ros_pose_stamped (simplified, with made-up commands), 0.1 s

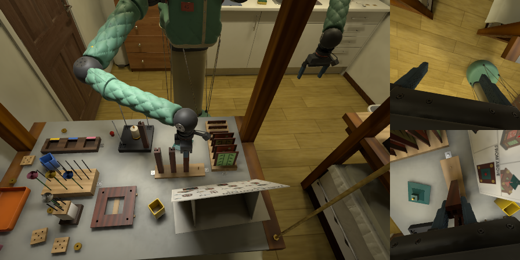R 831 -115 181, 0 0 -100, 100 -5 0, 26. L 479 598 284, 0 0 -100, 0 -100 0, 110. Base. Camera 1317 -161 937, -62 10 -78, 12 99 3
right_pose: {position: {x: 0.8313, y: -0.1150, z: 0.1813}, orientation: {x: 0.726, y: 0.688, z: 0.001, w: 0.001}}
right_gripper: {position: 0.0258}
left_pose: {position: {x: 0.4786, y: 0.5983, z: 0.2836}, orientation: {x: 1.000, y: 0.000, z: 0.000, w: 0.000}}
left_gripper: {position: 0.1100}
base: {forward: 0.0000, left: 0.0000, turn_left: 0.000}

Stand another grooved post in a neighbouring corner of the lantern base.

right_pose: {position: {x: 0.8315, y: -0.1148, z: 0.1866}, orientation: {x: 0.726, y: 0.688, z: 0.001, w: 0.001}}
right_gripper: {position: 0.0096}
left_pose: {position: {x: 0.4786, y: 0.5984, z: 0.2835}, orientation: {x: 1.000, y: 0.000, z: 0.000, w: 0.000}}
